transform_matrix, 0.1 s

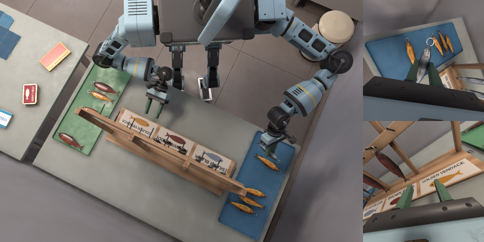R 356 -249 76, 86 -39 -33, -49 -82 -30, 54. L 582 293 144, 64 0 -77, 36 -88 31, 25. Base. Camera 658 -124 1447, -18 1 -98, 6 100 0
right matrix: 0.153 -0.485 0.861 0.356 -0.420 -0.821 -0.388 -0.249 0.895 -0.302 -0.329 0.076; gripper: 0.054
left matrix: 0.678 0.358 0.642 0.582 0.471 -0.882 -0.005 0.293 0.564 0.305 -0.767 0.144; gripper: 0.025
base: 0.000 0.000 0.000

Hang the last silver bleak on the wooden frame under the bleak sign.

right matrix: 0.172 -0.568 0.805 0.333 -0.516 -0.748 -0.418 -0.298 0.839 -0.343 -0.422 0.072
left matrix: 0.641 0.232 0.732 0.590 0.391 -0.919 -0.051 0.274 0.661 0.319 -0.680 0.173; gripper: 0.023
